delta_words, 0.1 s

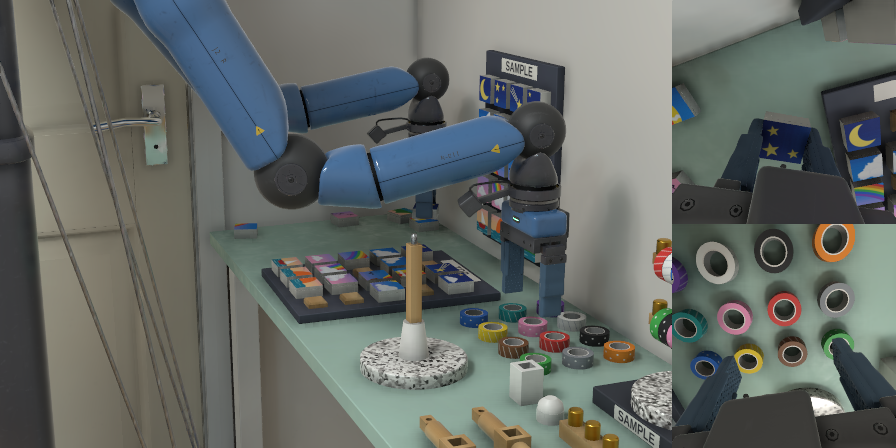R 254 491 1424, 0 100 0, 32 0 -95, 94. L 151 490 1899, 0 100 0, -18 0 -98, 41. Base. Camera 568, 0 26 96, 100 1 0

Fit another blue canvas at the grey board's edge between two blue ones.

R right 0 L left 2 near 51 cw 21 close 10 B500500500
